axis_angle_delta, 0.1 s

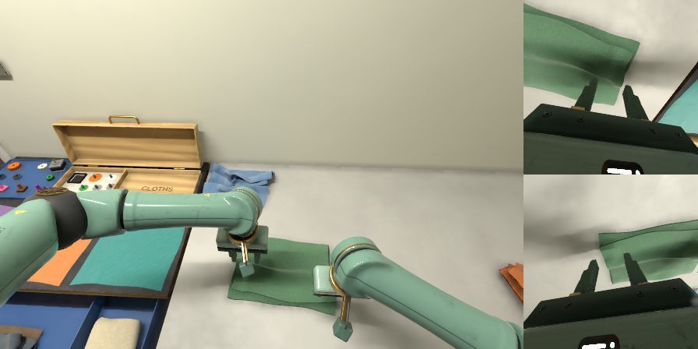R 379 -94 890, 21 2 -98, -13 99 -1, 46. L 424 120 886, 8 1 -100, -13 99 0, 46. Base. Head 11 43. Camera 121 16 1467, 72 15 -68, 20 -98 0

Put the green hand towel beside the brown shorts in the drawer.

right position: -0.2 0.2 -0.1; rotation: 0.19 -0.98 -0.02 0.7
left position: 0.8 -0.2 0.0; rotation: 0.21 -0.98 -0.04 0.2
base: 0.0 0.0 0.0
